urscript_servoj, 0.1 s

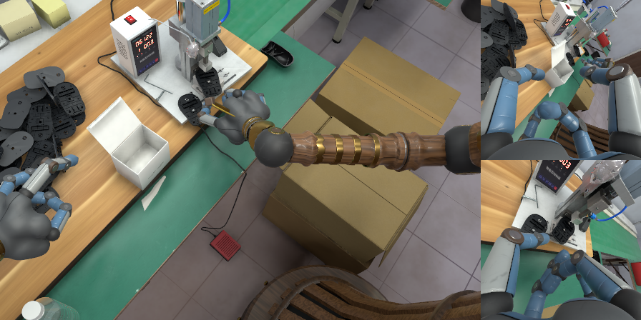R joints 82 21 -119 106 -35 -76 164, 666 -221 96, 73 -39 -56, -47 -88 0, 70, tips 0 -44 178, -25 0 117, 0 45 179, 9 0 160. L joints 65 53 -88 85 -72 62 -74, 721 211 224, 18 -83 -53, 11 -52 85, 106, tips 0 63 179, 55 0 179, 0 -63 179, 26 0 114. Torso joints 489. Camera 323 290 1011, 20 -39 -90, -78 -61 9
servoj([1.4226, 0.3680, -2.0853, 1.8527, -0.6104, -1.3271, 2.8608]) # right
rq_move(164) # right
set_thumb([0.000, -0.044, 0.178]) # right
set_index([-0.025, 0.000, 0.117]) # right
set_middle([0.000, 0.045, 0.179]) # right
set_ring([0.009, 0.000, 0.160]) # right
servoj([1.1399, 0.9294, -1.5430, 1.4793, -1.2616, 1.0896, -1.2868]) # left
rq_move(117) # left
set_thumb([0.000, 0.063, 0.179]) # left
set_index([0.055, 0.000, 0.179]) # left
set_middle([0.000, -0.063, 0.179]) # left
set_ring([0.026, 0.000, 0.114]) # left
set_torso([0.489])

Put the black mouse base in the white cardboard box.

servoj([1.4269, 0.3318, -2.0568, 1.8248, -0.6295, -1.3054, 2.8416]) # right
set_thumb([0.000, -0.045, 0.179]) # right
set_index([-0.026, 0.000, 0.118]) # right
set_ring([0.011, 0.000, 0.159]) # right
servoj([1.1399, 0.9292, -1.5426, 1.4786, -1.2611, 1.0901, -1.2880]) # left
